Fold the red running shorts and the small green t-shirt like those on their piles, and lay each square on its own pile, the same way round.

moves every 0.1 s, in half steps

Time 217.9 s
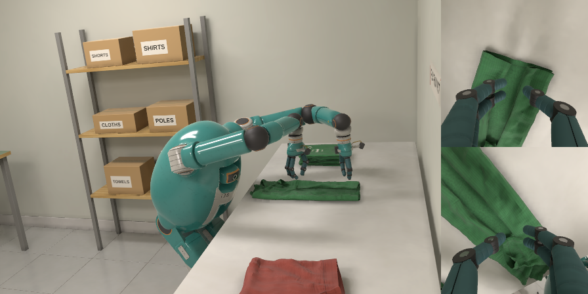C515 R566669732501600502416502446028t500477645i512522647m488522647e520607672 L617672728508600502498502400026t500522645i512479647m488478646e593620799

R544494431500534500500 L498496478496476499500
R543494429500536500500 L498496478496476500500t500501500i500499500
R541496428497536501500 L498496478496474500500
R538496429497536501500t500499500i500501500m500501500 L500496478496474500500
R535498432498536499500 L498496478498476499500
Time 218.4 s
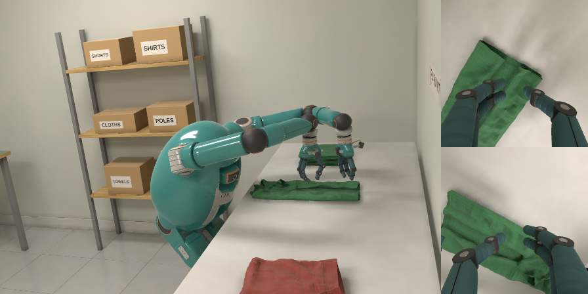C515 R577668713501600501403501476029t500477645i512522647m488522647e518608667 L616671722507600500522499402028t500523645i512479647m488478646e593620794

R532500433498536499500 L498496478498474499500
R529500436499536497500 L499496476496474500500
R527500437500536496500 L500496478496476500500i500499500m500499500
R525500441500536496500 L498496478496476500500
R524502445500534496500 L498496478496476499500
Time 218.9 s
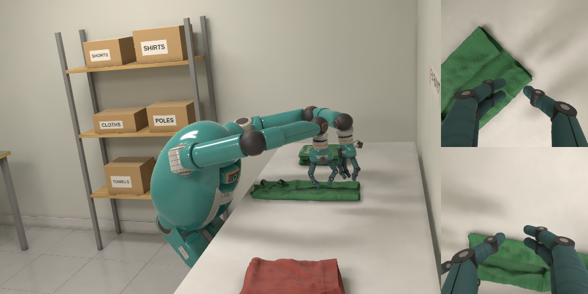C515 R585667696503600500401503510030t500476645i512523647m488523647e516609663 L616670716507600499544496410028t500523645i512478647m488478646e593620789

R520502448500532496500 L499496480496478499500e498492482
R517502451500530496500e495498492 L498496482496480499500e497492486
R515502456500528496500 L498496482497480501500e498498484
R515500461500526496500 L500496483497482501500t500501500e497496486
R512504464499524497500 L499500487498482499500e499502487
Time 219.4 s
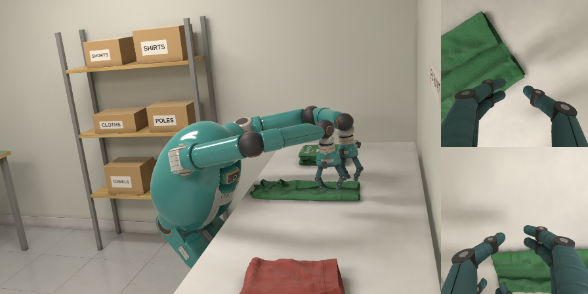C515 R589668683506600499407506537030t500476645i512523647m488523647e515610660 L615669711507600498560494420029t500523645i512478647m488477646e592619784

R510502468499522497500 L499498487496484499500e499500491
R506502472499520497500 L500498489498486499500
R504504478499518497500 L500496489498488499500
R503502486
hold
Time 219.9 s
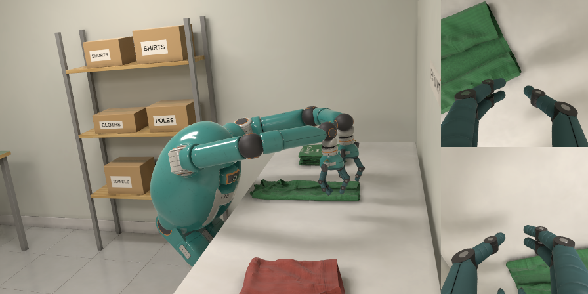C515 R591669676508600497415509551030t500476645i512523647m488523647e514610659 L615668708509600497569492428030t500524645i512478647m488477646e592618782

R500500500
hold
B500501501
B500505506
B499511517
R501500503500500500500 L501502503499500502500 B497519528
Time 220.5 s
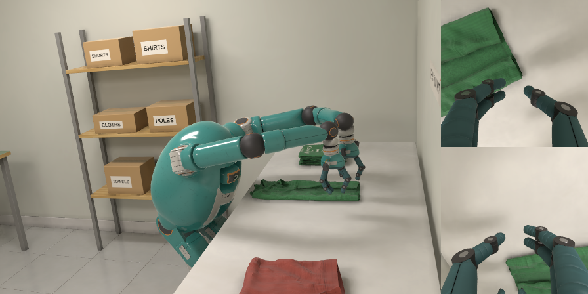C515 R594669680508600497414509549030t500476645i512523647m488523647e517610662 L617668713509600497570492430030t500524645i512478647m488477646e593618787

B496526537
B496530543
B496531546
R500500500 B496531545
B496528541
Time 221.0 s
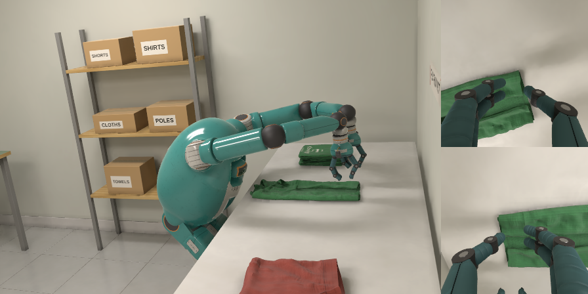C515 R612669717508600498407509535030t500476645i512523647m488523647e539610686 L629669753508600498581492442030t500524645i512478647m488477646e593619821

B497522533
B498514522
B500506510
hold
hold
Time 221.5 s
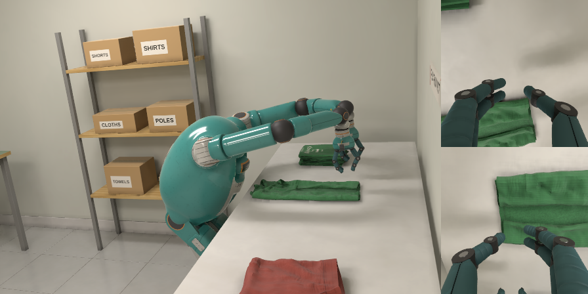C515 R617669734509600499405509528030t500476645i512523647m488523647e547610698 L633669771508600499585492447030t500524645i512478647m488477646e592619837

hold
hold
hold
hold
hold
